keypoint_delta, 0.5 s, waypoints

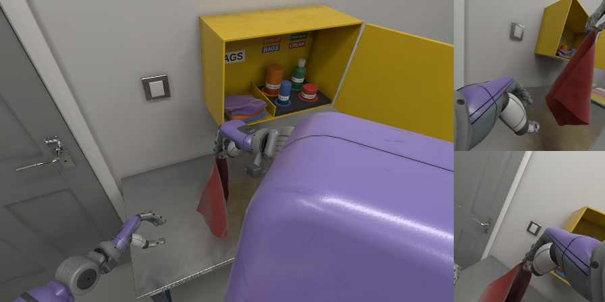R -10 432 433, -39 89 24, -52 -42 74, 0, tips 15 40 125, 22 50 126, 6 49 126, -13 47 122. L -179 666 337, 74 62 26, 15 23 -96, 40, tips 15 -19 125, 21 -74 125, 4 -74 125, -13 -75 121. Base. Camera 824, 1 70 71, 100 -2 0

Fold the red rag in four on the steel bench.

R495500503493499484488499480t506540477i496474486m499487493r500501500 L488512530528457470537470464t500500500 B500500500
